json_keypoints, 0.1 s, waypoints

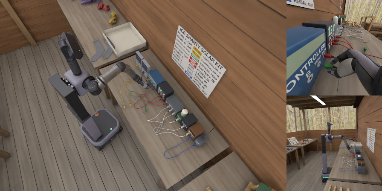R 576 -317 850, 65 -29 -70, -42 -91 0, 4, tips 11 27 104, 14 48 106, 6 38 52, -8 36 47. Base. Camera -215 -951 2340, 38 35 -86, 69 -72 1
{"arm": {"points": [498.2, -281.4, 934.7, 580.8, -305.9, 850.3, 570.9, -327.4, 850.2], "thumb": [11.0, 27.1, 104.1], "index": [14.1, 48.4, 105.6], "middle": [5.6, 38.3, 52.3], "ring": [-8.4, 36.3, 46.8]}, "base": [0.0, 0.0, 0.000]}

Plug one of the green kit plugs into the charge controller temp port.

{"arm": {"points": [506.1, -283.9, 934.8, 587.8, -309.9, 850.3, 579.5, -328.1, 850.2], "thumb": [13.9, 38.8, 100.7], "index": [15.7, 36.0, 100.9], "middle": [5.5, 37.9, 52.7], "ring": [-8.4, 36.0, 47.0]}, "base": [0.2, 0.7, 0.000]}
